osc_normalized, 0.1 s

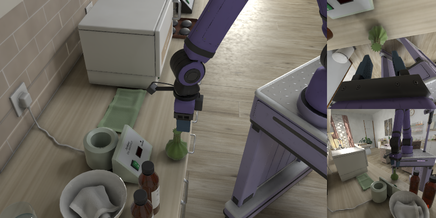R 682 -263 145, -1 0 -100, -71 -71 1, 50. Camera 1108 230 772, -43 -61 -67, -81 58 0

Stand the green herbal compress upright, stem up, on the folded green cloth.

[-0.005, 0.034, 0.000, 0.000, 0.000, 0.000, -0.06]
